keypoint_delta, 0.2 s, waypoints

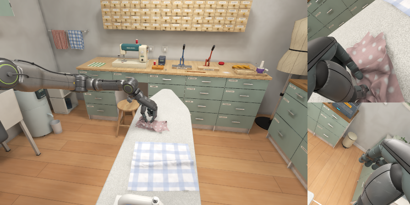R 51 -99 209, 0 100 0, 99 0 -14, 114, tips 18 -13 147, 25 124 148, 5 125 149, -15 125 145, -33 123 122. L -25 571 805, -4 100 0, -100 -4 7, 4, tips 18 -40 148, 19 -71 149, 7 -52 89, -11 -48 79, -25 -47 71. Camera 1469, 0 48 88, 100 -1 0

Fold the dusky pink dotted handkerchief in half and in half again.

R500500500501500501501500501 L497502501481498503512500499t500509500i498483501m500500500r500500500l500500500
